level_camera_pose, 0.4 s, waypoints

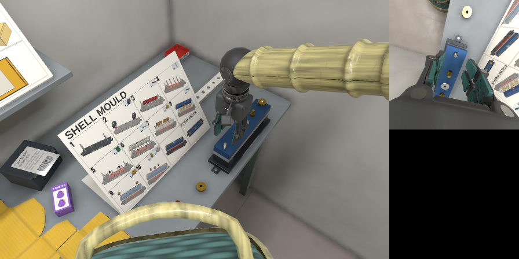R 101 626 501, 0 100 0, -80 0 60, 48. Camera 778, 0 78 63, 100 0 0
R525657375500600500420500560048

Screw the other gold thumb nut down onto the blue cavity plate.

R513658359500600500403500476048
